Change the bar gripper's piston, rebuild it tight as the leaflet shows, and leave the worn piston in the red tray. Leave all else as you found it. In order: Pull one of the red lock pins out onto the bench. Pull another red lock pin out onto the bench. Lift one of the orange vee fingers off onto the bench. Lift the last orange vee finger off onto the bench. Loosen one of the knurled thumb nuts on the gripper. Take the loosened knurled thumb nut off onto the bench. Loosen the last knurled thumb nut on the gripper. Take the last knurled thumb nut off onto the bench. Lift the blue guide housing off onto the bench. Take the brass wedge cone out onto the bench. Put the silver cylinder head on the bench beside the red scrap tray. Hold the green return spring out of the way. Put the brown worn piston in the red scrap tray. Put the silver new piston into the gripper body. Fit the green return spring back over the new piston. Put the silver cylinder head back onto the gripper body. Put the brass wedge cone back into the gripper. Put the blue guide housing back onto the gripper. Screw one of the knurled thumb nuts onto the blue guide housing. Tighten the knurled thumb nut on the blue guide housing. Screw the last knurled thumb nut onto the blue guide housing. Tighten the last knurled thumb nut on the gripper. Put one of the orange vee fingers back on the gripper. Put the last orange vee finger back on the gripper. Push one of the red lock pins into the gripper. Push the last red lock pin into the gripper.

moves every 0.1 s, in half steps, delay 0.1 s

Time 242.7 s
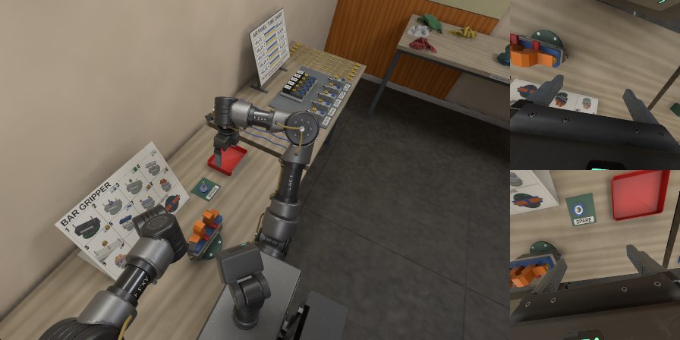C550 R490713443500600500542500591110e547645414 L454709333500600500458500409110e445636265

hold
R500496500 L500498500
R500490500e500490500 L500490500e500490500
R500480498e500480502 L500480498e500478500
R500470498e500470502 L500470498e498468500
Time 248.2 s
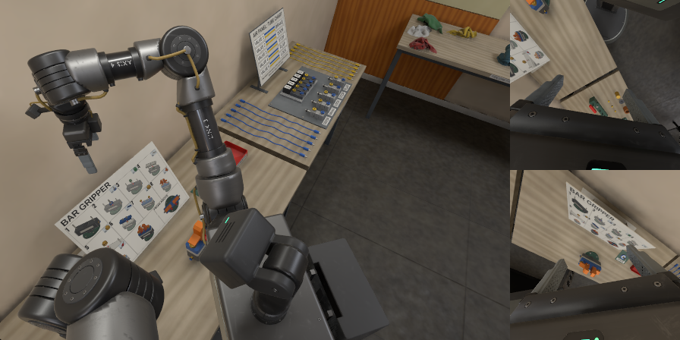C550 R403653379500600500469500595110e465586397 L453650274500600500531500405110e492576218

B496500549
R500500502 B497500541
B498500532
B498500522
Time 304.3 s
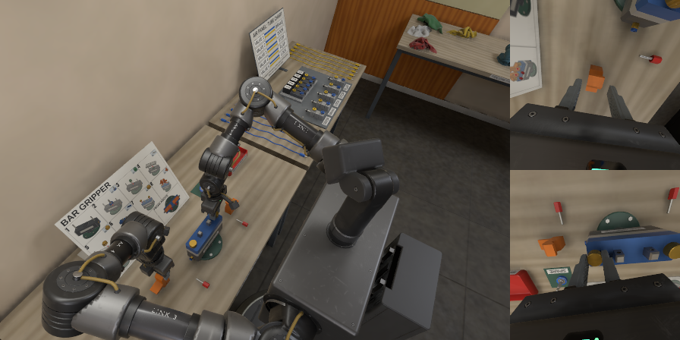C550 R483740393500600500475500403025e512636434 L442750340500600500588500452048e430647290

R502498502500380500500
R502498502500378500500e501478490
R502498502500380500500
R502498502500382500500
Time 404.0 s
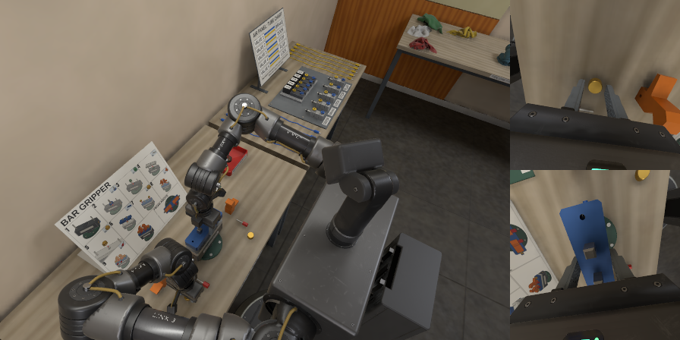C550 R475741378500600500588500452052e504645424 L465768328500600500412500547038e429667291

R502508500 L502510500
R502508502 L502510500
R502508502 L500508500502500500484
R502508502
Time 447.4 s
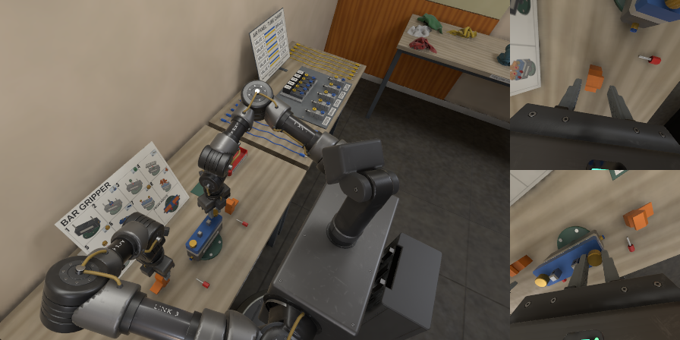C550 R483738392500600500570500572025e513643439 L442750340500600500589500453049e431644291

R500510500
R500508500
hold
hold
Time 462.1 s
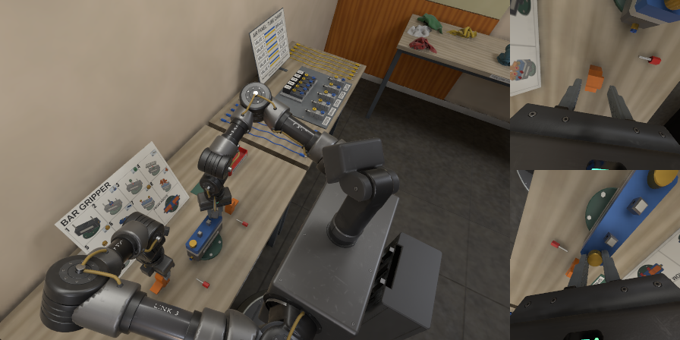C550 R483741393500600500403500477025e513645439 L442750340500600500589500453049e431644291

R500500498500622500500e500504500
R500498498500622500500e500490496
R500498498500622500500
R500498498500622500500e500506502
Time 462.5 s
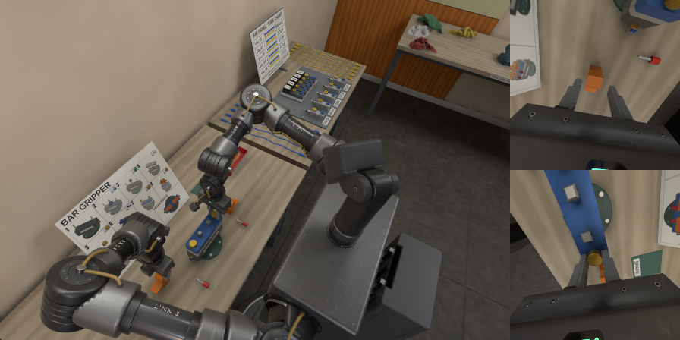C550 R483741393500600500422500562025e513646439 L442750340500600500588500453049e431644291

R500498498500614500500
R498498498500586500500
R498498500500554500510
R498498500500520500509
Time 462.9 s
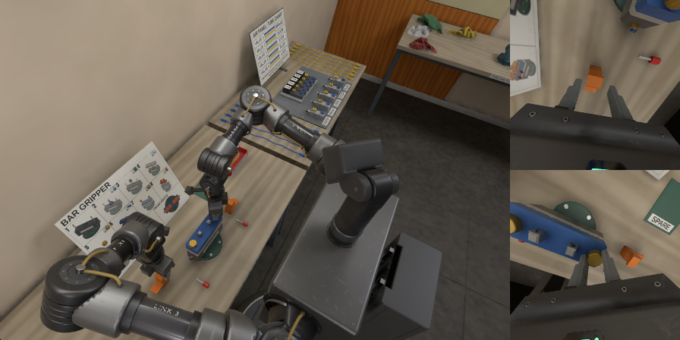C550 R483741393500600500484500599025e513648440 L442750340500600500589500453049e431644291

R500500498500488500500
R502502498500444500500
R502500500500408500500e500484496
R502498502500390500500
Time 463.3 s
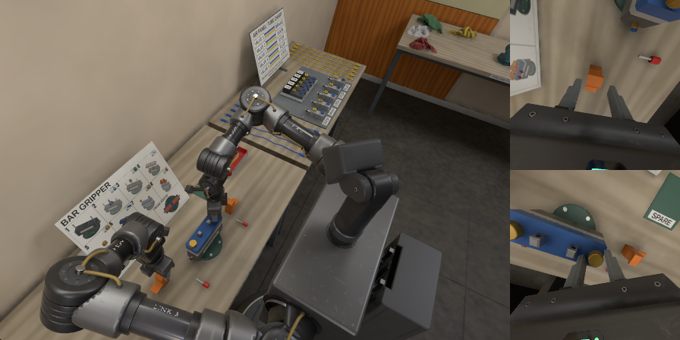C550 R483741392500600500482500598034e513648440 L442750340500600500589500453049e431644291

R500498500500388500500
R500500500500388500500e500482496
R500500500500388500500
R500500500500388500500
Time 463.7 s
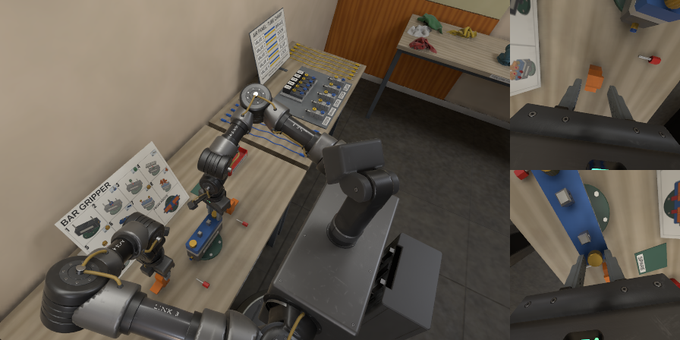C550 R483741392500600500416500554034e513645438 L442750340500600500589500453049e431644291

R500500500500390500500e500482494
R500500500500390500500
R500498500500388500500
R500500500500390500500e499480492
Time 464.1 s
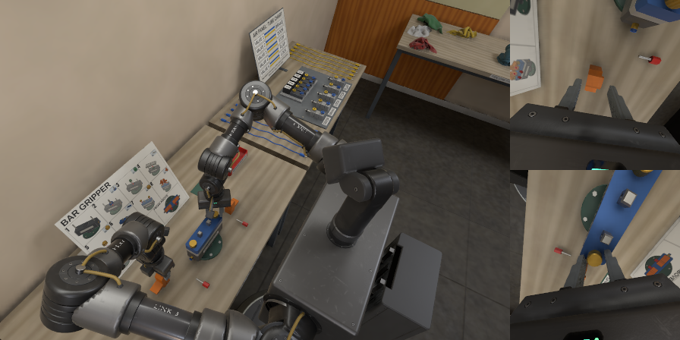C550 R483741392500600500403500474034e512641437 L442750340500600500589500453049e431644291

R500500500500390500500
R500498500500390500500
R502498500498388500500e502482494
R502500500498386500500
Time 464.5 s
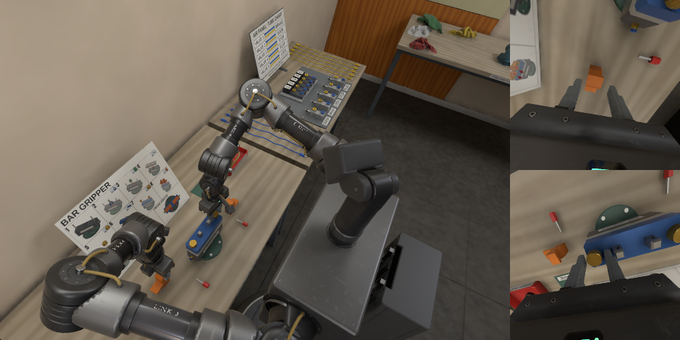C550 R483741392500600500453500412034e512638435 L442750340500600500589500453049e431644291

R500500500500388500500
R500500500500388500500e497482486
R500500500500388500500
R500498500500390502500
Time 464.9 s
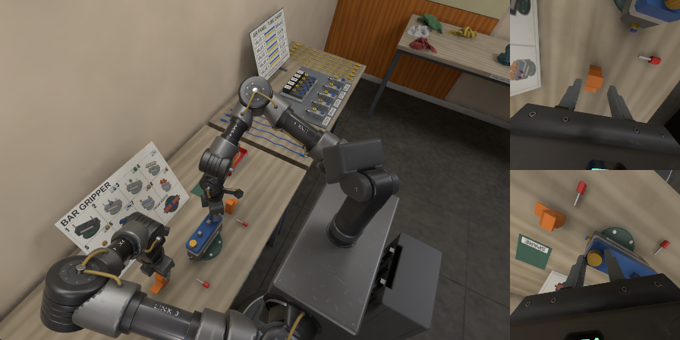C550 R483741392500600500535500406034e512634432 L442750340500600500589500453049e431644291

R502500500500388500500e499482488
R500500500500388500500
R500500500500388500500e500492496
R500498500500388500500e502502504
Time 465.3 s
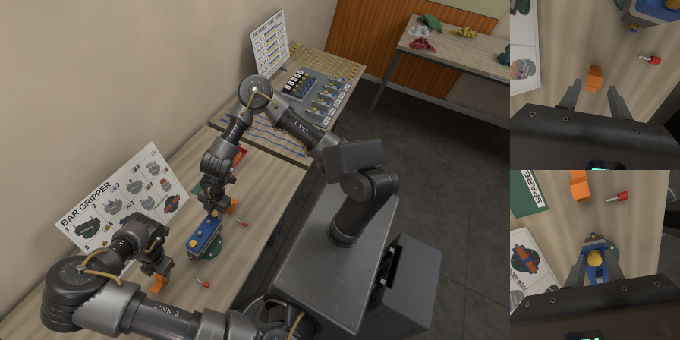C550 R483741392500600500592500461034e511630430 L442750340500600500589500453049e431644291

R500500500500388500500
R500500500500388500500
R500500500500396500487
R500500500500426500500
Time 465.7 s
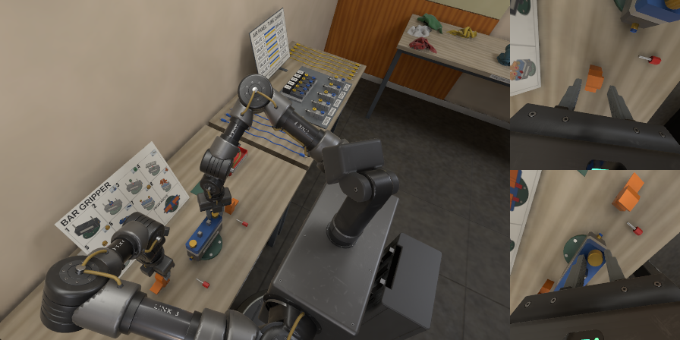C550 R483741392500600500590500543034e511629429 L442750340500600500589500453049e431644291

R500498500500462500500e499490492
hold
R500498500500498500500
R500498500500500500495
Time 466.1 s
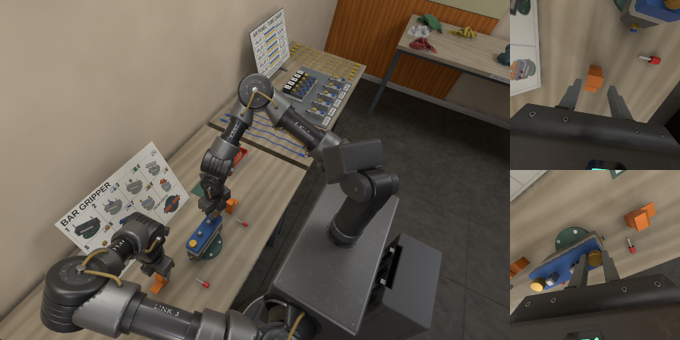C550 R483741393500600500570500572025e511628427 L442750340500600500589500453049e431644291

hold
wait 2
R500498500500550500500
R500498500500600500500
R500498500500618500500e501516514
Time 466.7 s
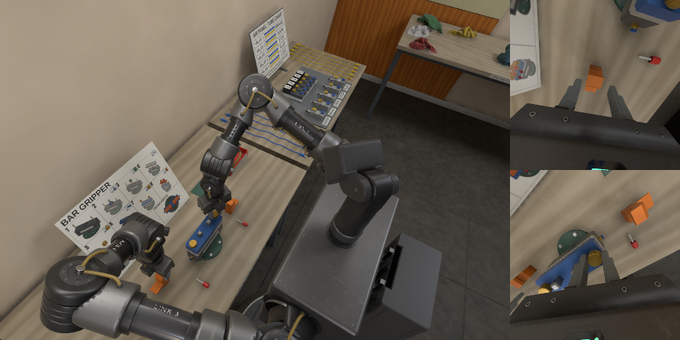C550 R483741392500600500585500552025e511628428 L442750340500600500589500453049e431644291

R500498500500620500500
R500498500500622500500
R500498500500620500500e503514512
R500498500500620500500
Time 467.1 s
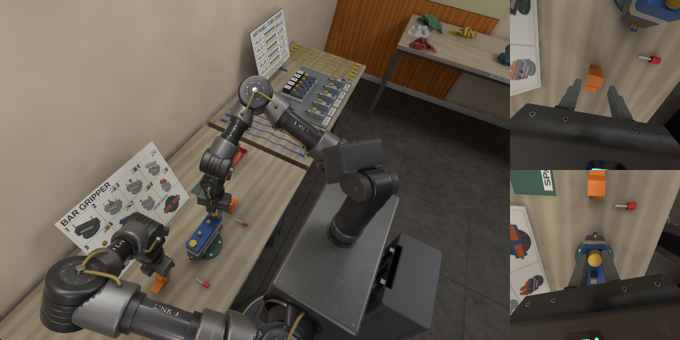C550 R483741392500600500594500466025e511633432 L442750340500600500589500453049e431644291

R500498500500620500500
R500498500500620500500
R500498500500622500500e503514512
R500498500500620500500
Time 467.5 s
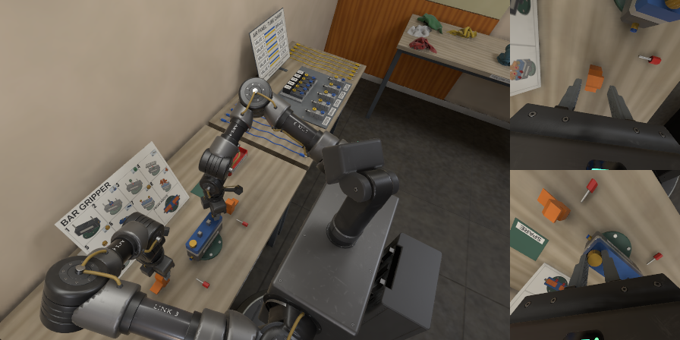C550 R483741393500600500533500405025e512637434 L442750340500600500589500453049e431644291

R500498500500620500500
R500498500500620500500e500516506
R500498500500620500500
R500498500500622500500
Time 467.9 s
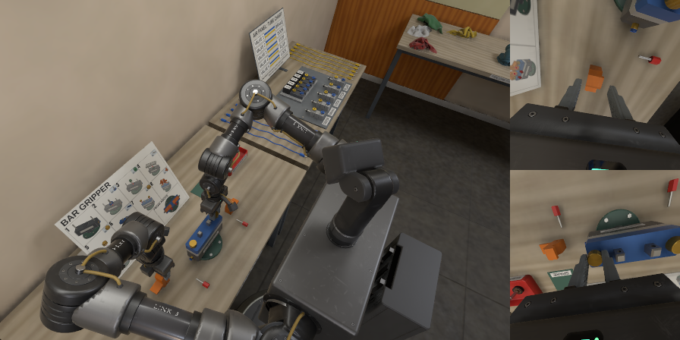C550 R483741393500600500447500415025e512640436 L442750340500600500589500453049e431644291

R500498500500622500500e500514504
R500498500500620500500
R500498500500622500500
R500498500500622500500
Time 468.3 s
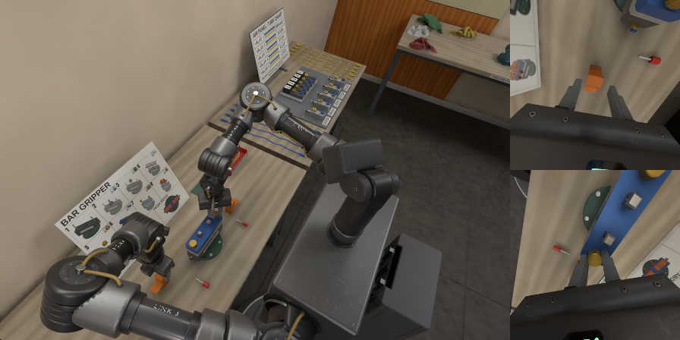C550 R483741393500600500401500488025e513644438 L442750340500600500589500453049e431644291

R500498500500622500500e500514504
R500498498500620500500e498494494
R500498498500622500500e497488492
R500498500500620500500
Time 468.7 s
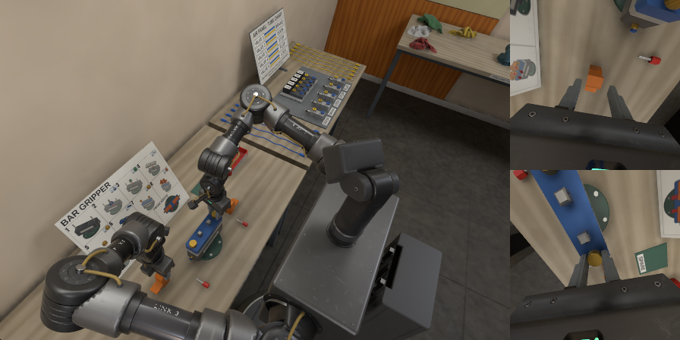C550 R483741393500600500430500571025e513646439 L442750340500600500589500453049e431644291

R500498500500614500500
R500498500500586500500
R500498500500554500510
R500498500500520500509
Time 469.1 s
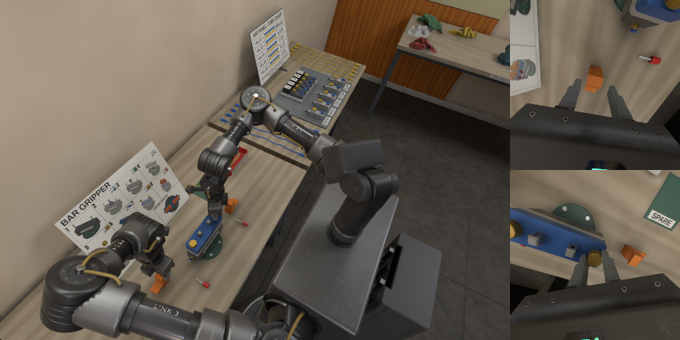C550 R483741393500600500490500599025e513648440 L442750340500600500589500453049e431644291

R500498500500488500500e500492498
R500498500500444500500
R500500500500408500500
R500500498500390500500e497482492
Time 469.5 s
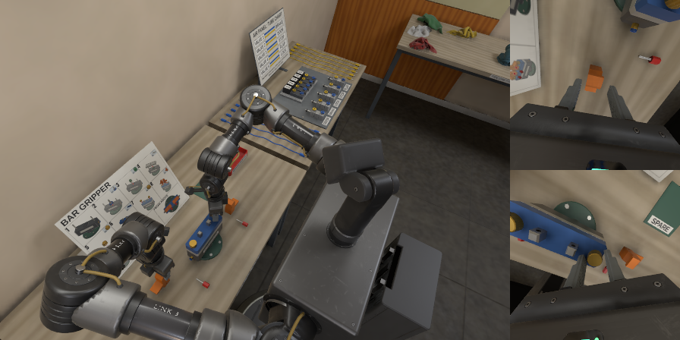C550 R483741393500600500472500596034e513647440 L442750340500600500589500453049e431644291

R500500498500388500500
R502500500500388500500
R502500502500388500500e499482492
R500500500500390500500
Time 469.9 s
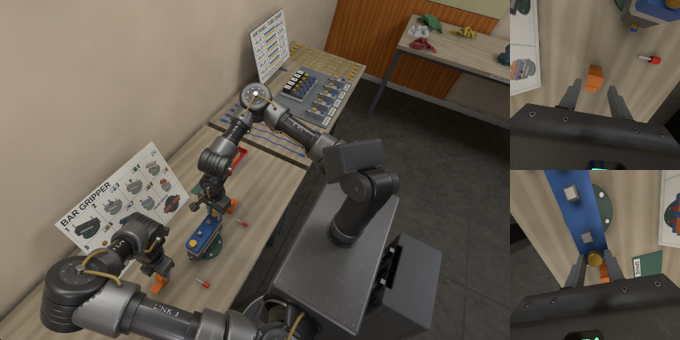C550 R483741392500600500415500553034e513644438 L442750340500600500589500453049e431644291

R500500500500390500500
R500498500500390500500
R500498500500388500500e499478492
R500500500500388500500
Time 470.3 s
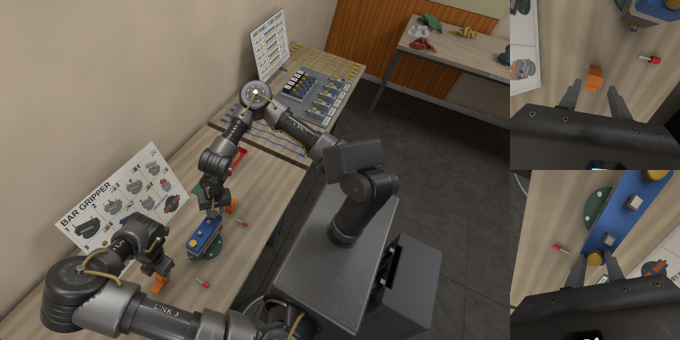C550 R483741393500600500407500464034e512641437 L442750340500600500589500453049e431644291

R500500500500388502500
R500500500500390502500e499482490
R500500500500390500500
R500498500500388500500
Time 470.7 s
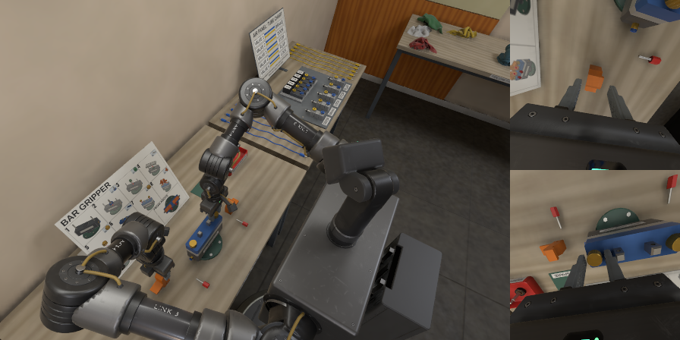C550 R483741393500600500463500407034e512637435 L442750340500600500589500453049e431644291

R502498500500388500500e499480488
R502500500500388500500
R500500500500388500500
R500500500500388500500
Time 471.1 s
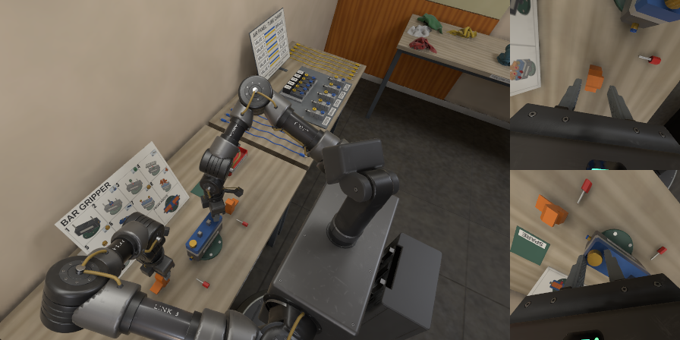C550 R483741392500600500544500410034e512633432 L442750340500600500589500453049e431644291

R500498500500390500500e499480486
R500498500500386500500
R500500500500388500500e500500502
R500500500500388500500
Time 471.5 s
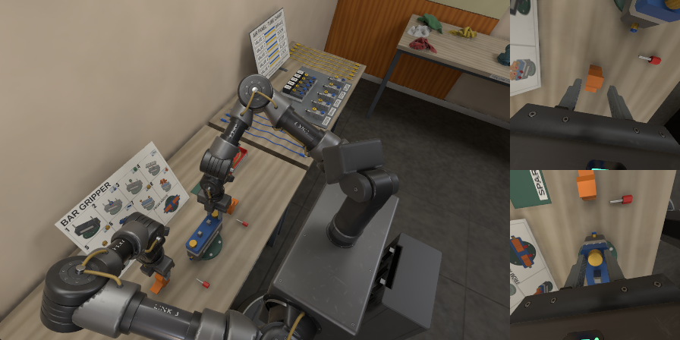C550 R483741392500600500596500471034e511630429 L442750340500600500589500453049e431644291

R500500500500388500500
R500500500500388500500e500504502
R502500500500394500487
R500500500500426500500
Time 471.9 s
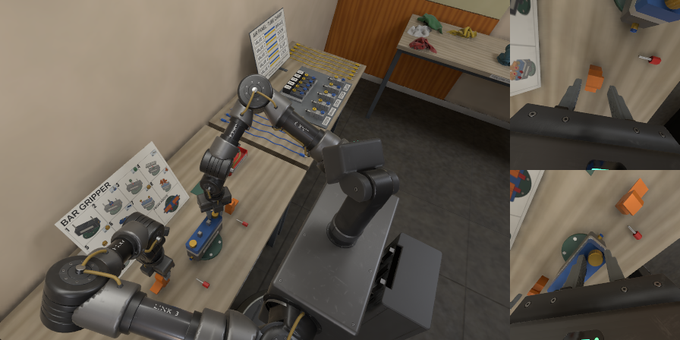C550 R483741392500600500591500542034e511630429 L442750340500600500589500453049e431644291

R500500500500462500500
R500500500500486500500
hold
hold
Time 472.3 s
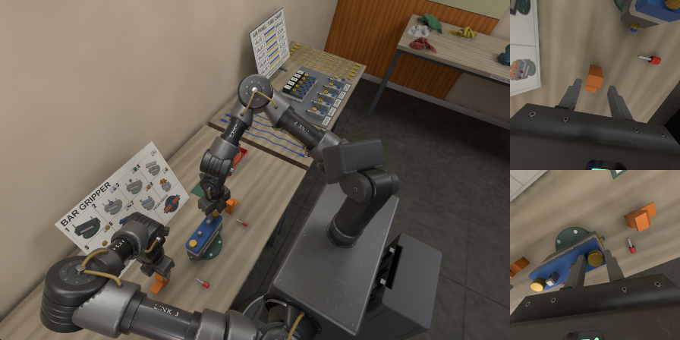C550 R483741392500600500569500572034e511630429 L442750340500600500589500453049e431644291

hold
hold
hold
R500498498500550500494 L500514502
R500498498500600500500 L498528502498502502500
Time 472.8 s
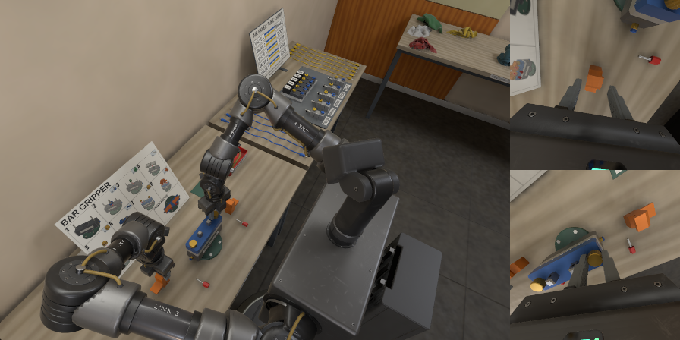C550 R483741393500600500570500572025e511630429 L442750340500600500589500453049e431644291

R500498498498620500500 L500536500
R500498498498622500500 L500538500500500500500e494542500
R500498498500622500500 L500538500e494548496
R500500498500622500500 L500538498e496544498
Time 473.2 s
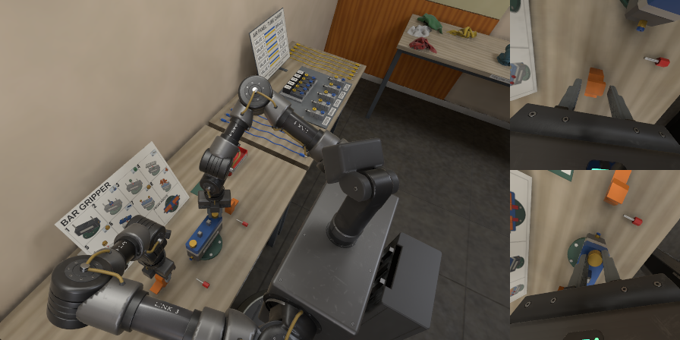C550 R483741393500600500600500500025e512634433 L442757340500600499588500453049e430650293

R500500498500622500500 L500534500
R500500498500620500500e503514512 L502528500
R500500498500620500500 L502520500
R500498498500622500500 L500512498500500500473
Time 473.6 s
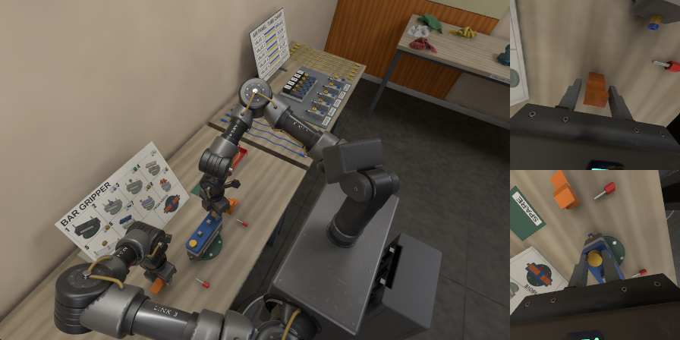C550 R483741393500600500562500422025e512638435 L442764340500600499588500453049e430658293

R500498500500620500500
R500500500500622500500e503514510
R500500500500620500500 L502500500
R498500500500620500500
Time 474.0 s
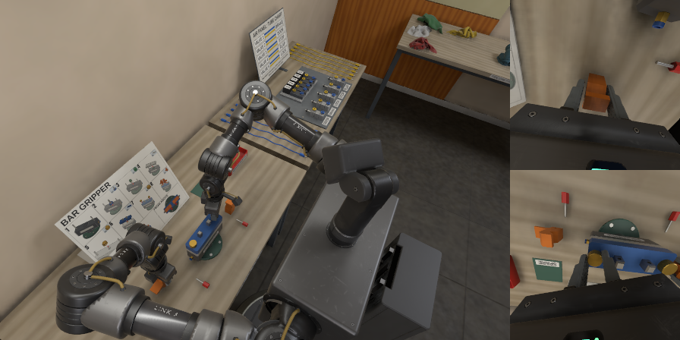C550 R483741393500600500477500403025e512642437 L442766340500600499588500453032e430659293

R498500500500620500500
R500500500500620500500e500514504
R500500500500620500500
R500500500500620500500
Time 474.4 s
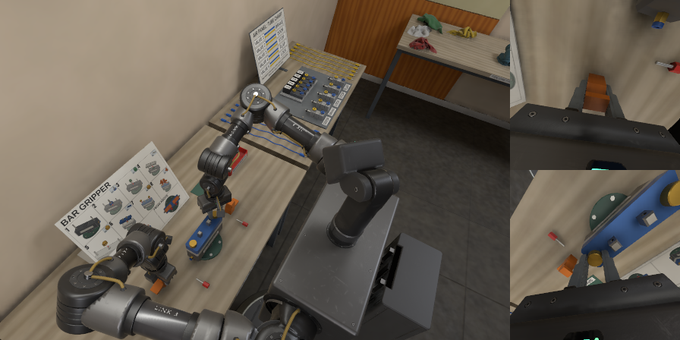C550 R483741392500600500415500447025e513646439 L442766340500600499588500453030e430659294

R500500500500620500500e500494498
R500500500500620500500
R500500500500622498500e500502500
R500500500500620498500e500502502
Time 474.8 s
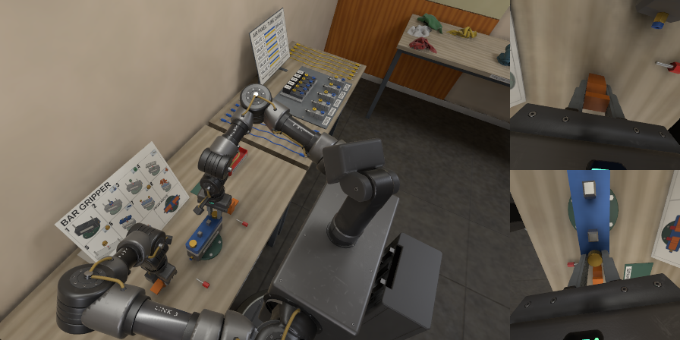C550 R483741392500600500410500544025e513646439 L442766340500600500588500453030e430659294

R500500500500620500500e498492494
R500500500500614500500
R500498500500588500500
R500498500500554500510
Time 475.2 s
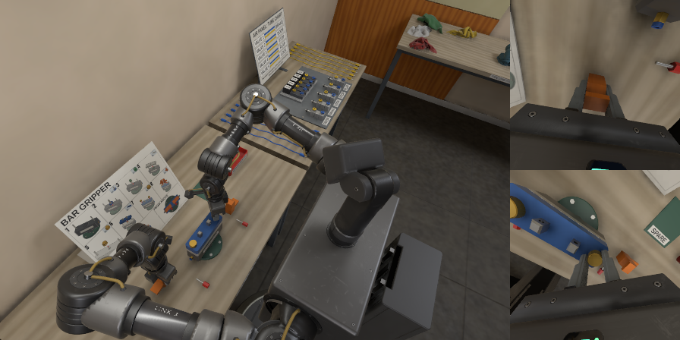C550 R483741393500600500476500597025e513647439 L442766340500600500588500453030e430659294

R500498500500518500509e500496498
R500500498500486500500
R500500498500444500500
R500500500500408498500
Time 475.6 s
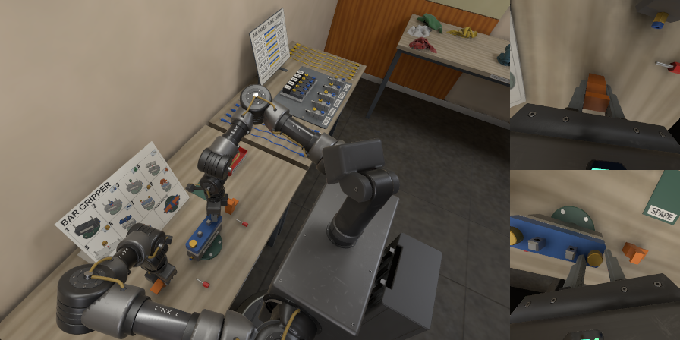C550 R483741392500600500495500600034e513647439 L442766340500600500588500453030e430659294

R500500500500392500500e497480490
R500500500500390500500
R500500502500388500500
R500500500500388500500
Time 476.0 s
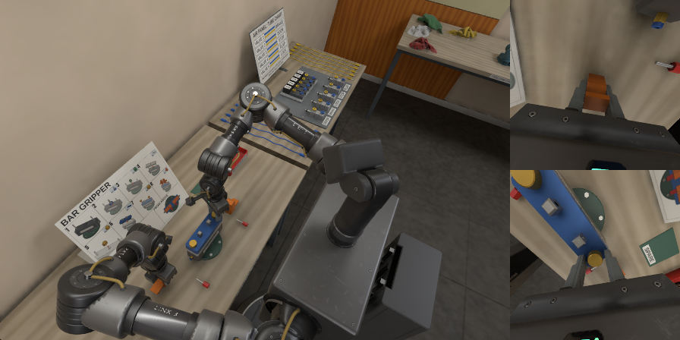C550 R483741392500600500429500570034e512644438 L442766340500600500588500453030e430659294

R500500500500388500500e500480494
R500498500500388500500
R500498500500388500500
R502500500500388500500e499482492
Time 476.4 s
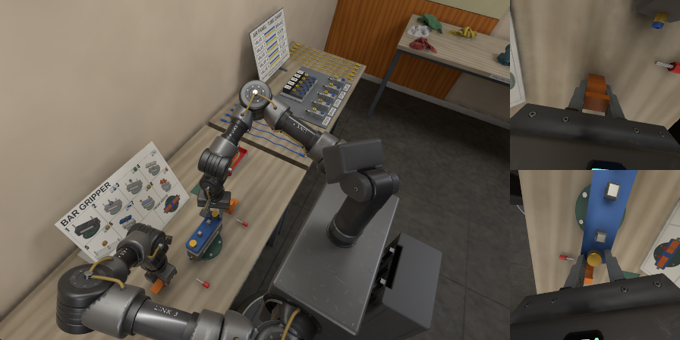C550 R483741392500600500400500495034e512640436 L442766340500600500588500453030e430659294

R500500500500390500500
R500500500500388500500
R500500500498388500500e499480488
R500500500498390500500
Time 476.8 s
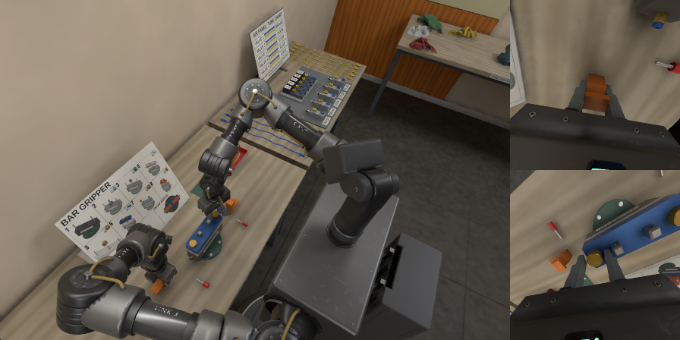C550 R483741392500600500437500422034e512637434 L442766340500600500588500453030e430659294

R500498500500388502500
R500500500500388502500
R500500500500388500500e497482484
R500500500500388500500
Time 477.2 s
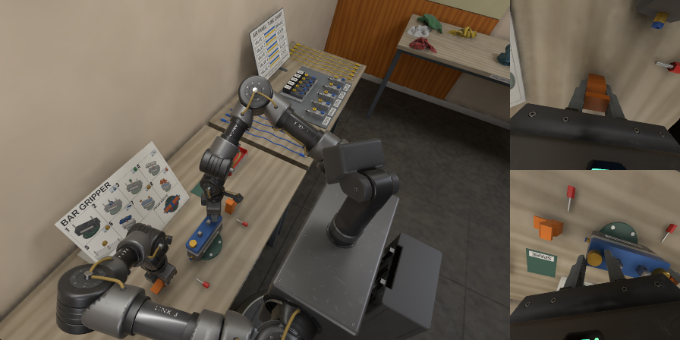C550 R483741392500600500514500401034e512633432 L442766340500600500588500453030e430659294

R500498500500388500500
R500500500500388500500e500500500
R500500500500386500500
R500500500500390500500
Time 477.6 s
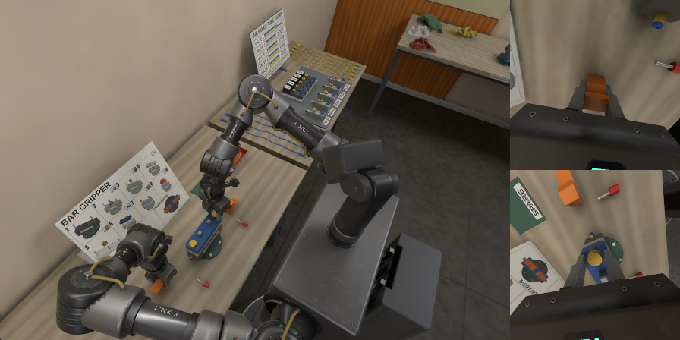C550 R483741392500600500583500444034e511631430 L442766340500600500588500453030e430659294

R500500500500388500500e500498500
R500500500500388500500e503506508
R500500500500388500500
R500500502500394500480
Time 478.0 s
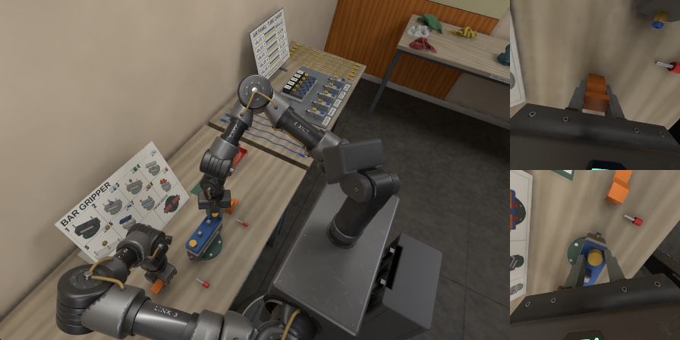C550 R483741392500600500597500523034e511631430 L442766340500600500588500453030e430659294

R500498500500428500500
R500498498500462500500
hold
hold
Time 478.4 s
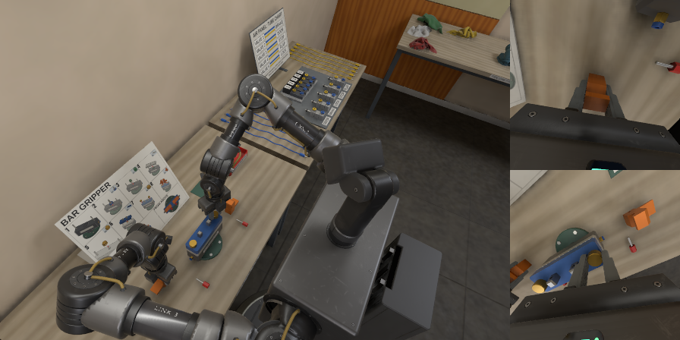C550 R483741393500600500572500569025e511629429 L442766340500600500588500453030e430659294

hold
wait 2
R500500500500548500500
R500500500500596500500e501512510
R500500498500618500500
